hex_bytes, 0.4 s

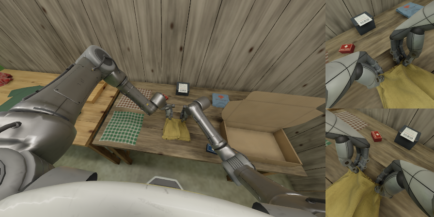R 146 689 435, -26 90 -34, -5 34 94, 3, tips 17 43 133, 25 62 135, 6 62 135, -12 62 131. L 54 689 448, 16 90 -40, -30 -34 -89, 0, tips 18 -49 132, 25 -64 135, 6 -61 134, -11 -60 131. Base. Head 9 52. Camera 734, 0 79 62, 100 0 0

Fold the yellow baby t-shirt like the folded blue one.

80580B7E4800800800D317FA7C38067F883E80580083380780083C7FF8037F57E9800800800D0E7E48DB83880978581E8037AE8188007B67FF800800800800800
